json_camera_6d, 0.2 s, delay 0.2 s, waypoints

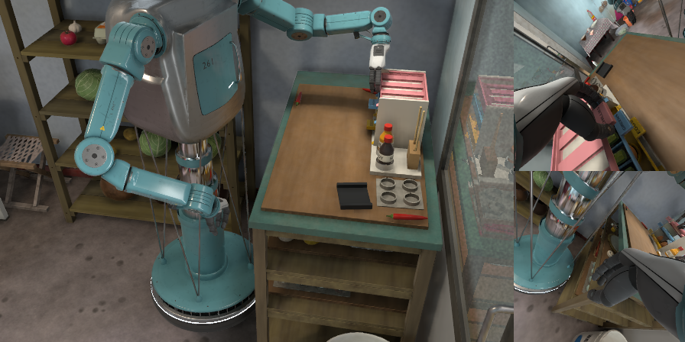R -116 168 1571, 3 80 59, 42 -55 72, 19, tips 15 30 124, 24 64 125, 6 64 126. L 408 -295 1820, 11 81 57, 20 -58 79, 42, tips 16 -17 124, 24 -75 125, 6 -75 125. Base. Camera 1836, -3 -81 -59
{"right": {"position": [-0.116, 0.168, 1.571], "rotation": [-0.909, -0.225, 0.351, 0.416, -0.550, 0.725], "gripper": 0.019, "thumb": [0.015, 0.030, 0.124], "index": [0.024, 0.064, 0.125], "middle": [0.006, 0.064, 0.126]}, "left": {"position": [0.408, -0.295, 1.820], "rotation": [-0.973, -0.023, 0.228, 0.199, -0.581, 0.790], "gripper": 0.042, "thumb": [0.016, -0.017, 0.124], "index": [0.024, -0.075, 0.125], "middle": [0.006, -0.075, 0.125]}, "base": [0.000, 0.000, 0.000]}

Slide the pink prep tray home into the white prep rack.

{"right": {"position": [-0.116, 0.168, 1.571], "rotation": [-0.909, -0.226, 0.350, 0.415, -0.550, 0.724], "gripper": 0.019, "thumb": [0.015, 0.030, 0.124], "index": [0.024, 0.064, 0.125], "middle": [0.006, 0.063, 0.126]}, "left": {"position": [0.408, -0.296, 1.820], "rotation": [-0.974, -0.020, 0.226, 0.195, -0.581, 0.790], "gripper": 0.049, "thumb": [0.015, -0.014, 0.125], "index": [0.024, -0.078, 0.126], "middle": [0.006, -0.079, 0.125]}, "base": [0.000, 0.000, 0.000]}
